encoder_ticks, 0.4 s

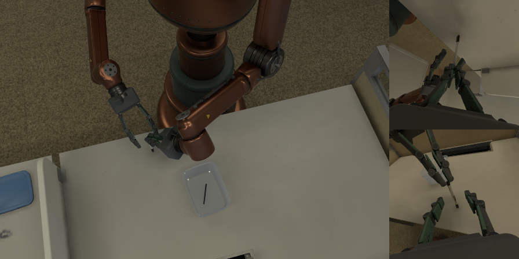R joints 14 21 -43 71 -95 29 -72, 489 52 103, 35 75 -56, 91 -42 0, 64. L joints 13 10 -9 92 56 -89 -76, 498 91 154, 0 -71 -71, 100 -4 5, 7. Torso joints 621. Camera 822 474 1338, -33 -21 -92, -51 86 -1
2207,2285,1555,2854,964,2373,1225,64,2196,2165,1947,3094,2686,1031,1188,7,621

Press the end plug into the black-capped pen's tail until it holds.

2132,2415,1589,3017,970,2405,1265,118,2118,2206,1933,3269,2646,966,1220,0,621
